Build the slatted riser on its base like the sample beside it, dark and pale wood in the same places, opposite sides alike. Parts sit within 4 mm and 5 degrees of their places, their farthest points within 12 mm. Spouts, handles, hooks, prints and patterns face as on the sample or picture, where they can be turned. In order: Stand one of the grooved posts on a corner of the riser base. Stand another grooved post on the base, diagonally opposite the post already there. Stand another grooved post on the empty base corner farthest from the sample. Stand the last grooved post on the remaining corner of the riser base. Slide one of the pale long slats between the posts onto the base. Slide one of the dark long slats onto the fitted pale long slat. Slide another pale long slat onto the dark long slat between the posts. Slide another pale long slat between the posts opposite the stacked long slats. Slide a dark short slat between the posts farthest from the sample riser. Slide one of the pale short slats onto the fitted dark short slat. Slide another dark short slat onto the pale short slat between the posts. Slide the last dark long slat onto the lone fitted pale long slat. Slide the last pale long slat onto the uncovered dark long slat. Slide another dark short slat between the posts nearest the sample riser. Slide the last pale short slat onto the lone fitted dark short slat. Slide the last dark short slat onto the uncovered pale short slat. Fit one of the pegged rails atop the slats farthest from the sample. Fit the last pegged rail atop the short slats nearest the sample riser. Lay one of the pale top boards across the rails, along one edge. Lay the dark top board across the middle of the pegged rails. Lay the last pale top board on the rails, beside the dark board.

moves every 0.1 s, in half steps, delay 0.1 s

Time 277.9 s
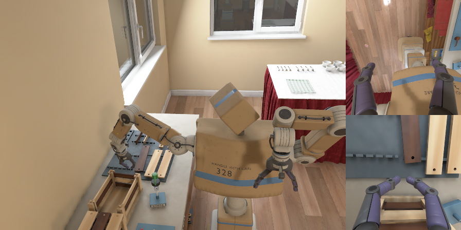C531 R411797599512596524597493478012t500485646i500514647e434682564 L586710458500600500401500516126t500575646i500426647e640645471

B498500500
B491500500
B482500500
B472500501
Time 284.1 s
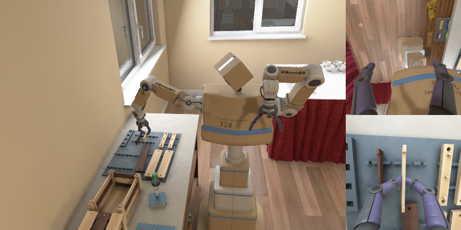C531 R427801699512596524597494478000t500492645i500508646e448686665 L603710560500600500401500515126t500575646i500426647e656645573

hold
hold
R502478500
R501454496500504500500
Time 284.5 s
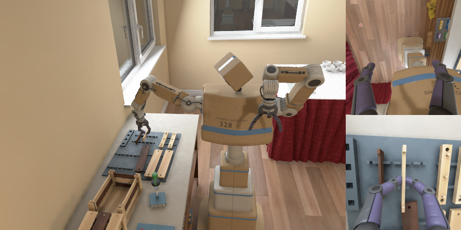C531 R427801699512596524597493478000t500492645i500508646e448686665 L603710560500600500401500515126t500575646i500426647e656645573

R496434479500516500500
R491422462500532498500
R485420440500552498500
R480424423498566500500
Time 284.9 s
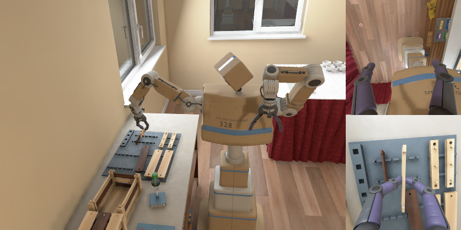C531 R425785691517596521590493458000t500492645i500508646e452674662 L603710560500600500401500515126t500575646i500426647e656645573

R478434412498574500500
R478446412498576500500
R478456412498576500500
R480464415498574500500
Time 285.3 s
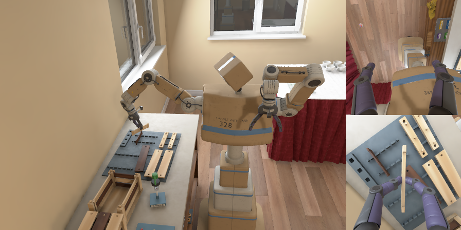C531 R420773672525596509556494417000t500492645i500508646e452671659 L603710560500600500401500515126t500575646i500426647e656645573

R480470413498574500500
R480474415498574500500
R482482423498568500500
R485488430498562500500
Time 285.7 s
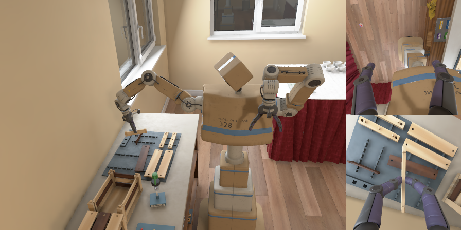C531 R416768654527596495506493400000t500492645i500508646e451673658 L603710560500600500401500515126t500575646i500426647e656645573

R489496443498550500500
R492502458498538500500
R495508473498524500500
R497512485500514502500
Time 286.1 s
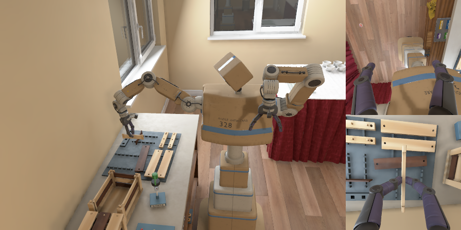C531 R413768643524596487477493403000t500492645i500508646e449677660 L603710560500600500401500515126t500575646i500426647e657645573

hold
R504500501
hold
hold
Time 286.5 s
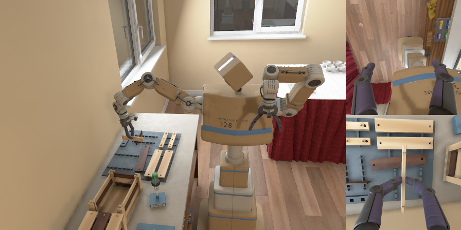C531 R413770643523596487475493404000t500492645i500508646e449678661 L603710560500600500401500515126t500575646i500426647e657645573

hold
B502500500
B506500500
B512500500
B517500500
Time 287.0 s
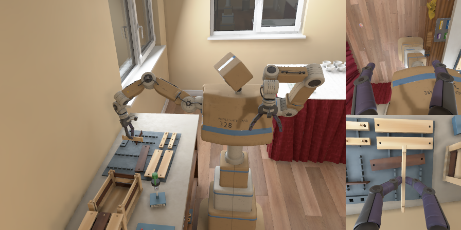C531 R413770641523596486475493404000t500492645i500508646e449678658 L603709559500600500401500515126t500575646i500426647e656645571

B521500500
B525500500
B530500500
B534500500
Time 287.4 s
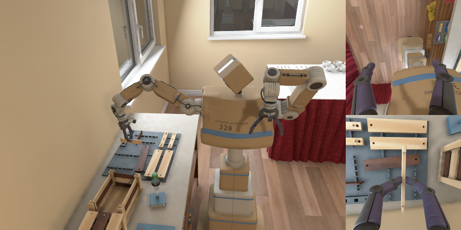C531 R411770632523596487475493404000t500492645i500508646e447678648 L601709549500600500401500515126t500575646i500426647e654645560

B537500500
B542500500
B545500500
B547500500
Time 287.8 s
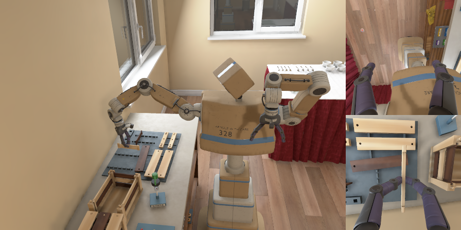C531 R409770615523596487475493404000t500492645i500508646e445678631 L599709533500600500401500515126t500575646i500426647e652645543

B549500501
B551500501
B552499500
B553499500
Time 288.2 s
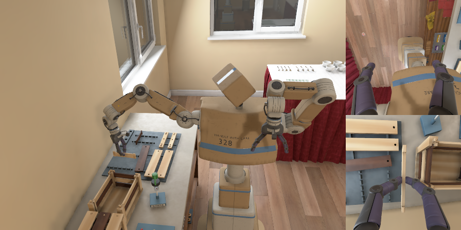C531 R405770593523596487475493403000t500492645i500508646e441678609 L595710511500600500401500515126t500575646i500426647e648645522

B554500500
B556500500
B556500500
B554500501
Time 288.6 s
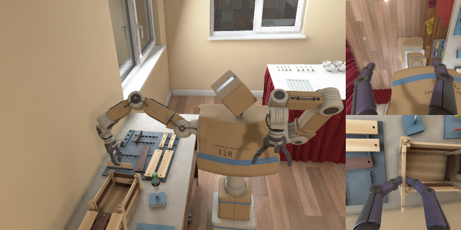C531 R402770571523596487475493403000t500492645i500508646e438678586 L592710488500600500401500515126t500575646i500426647e645645499

B553500500
B551500500
B549500500
B548500500
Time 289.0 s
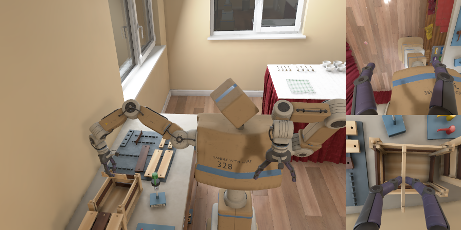C531 R398770548523596487475493403000t500492645i500508646e434678564 L588709466500600500401500515126t500575646i500426647e642645477

B545500500
B541500501
B538500500
B535500500
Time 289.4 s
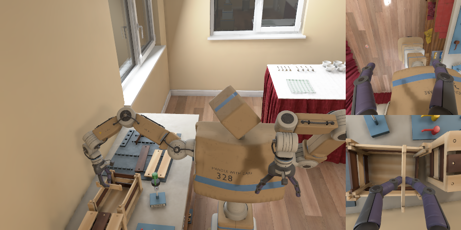C531 R395770529523596487475493403000t500492645i500508646e432678546 L586710447500600500401500515126t500575646i500426647e639645459

B530500500
B526500500
B522500500
B517500500
